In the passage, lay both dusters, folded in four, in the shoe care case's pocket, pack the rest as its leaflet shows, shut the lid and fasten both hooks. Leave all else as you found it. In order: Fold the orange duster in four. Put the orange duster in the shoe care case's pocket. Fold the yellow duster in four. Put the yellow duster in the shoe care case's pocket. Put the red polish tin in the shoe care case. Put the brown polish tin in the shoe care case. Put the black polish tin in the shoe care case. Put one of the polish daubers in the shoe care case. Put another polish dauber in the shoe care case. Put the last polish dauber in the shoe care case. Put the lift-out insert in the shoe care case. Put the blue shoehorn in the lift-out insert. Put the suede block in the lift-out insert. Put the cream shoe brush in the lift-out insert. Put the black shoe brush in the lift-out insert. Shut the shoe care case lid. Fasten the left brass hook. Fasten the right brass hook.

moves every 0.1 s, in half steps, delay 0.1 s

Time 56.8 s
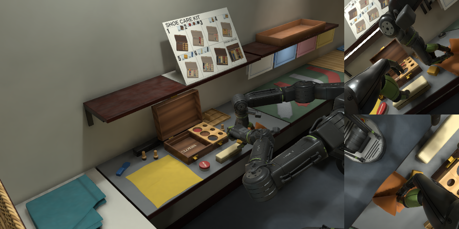C529 R589719589562558552455581463000t515537626i523549625m508548626r490543556l478542551e641660574 L559706551474587542546550426052t515487624i524420625m506420625r490460566l479461560e560673440

R517474508485500516500
R520466511481500521500e547488576
R520462513480500522500e554478574
R520462513478500524500e554482567
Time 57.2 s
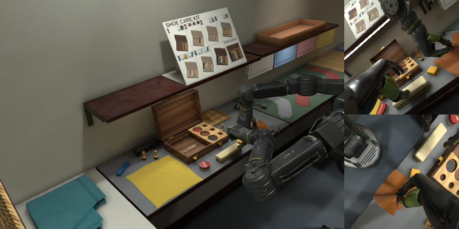C529 R591714591553572545445570454000t515537626i523549625m508548626r490543556l478542551e649659589 L560707551474587542546550426052t515487624i524420625m506420625r490460566l479461560e560673440

R521462512478500524500
R518462509478502524500
R514460508481506523500
R511458506481508523500
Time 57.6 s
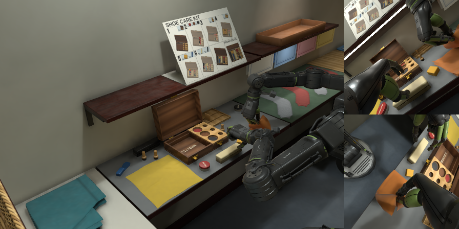C529 R594706593538587532433550445000t515537626i523549625m508548626r490543556l478542551e662656602 L560706551474587542546550426052t515487624i524420625m506420625r490460566l479461560e560673440

R509456505481510523500
R507456503481512523500
R506456502484512523500
R506456502484512523500
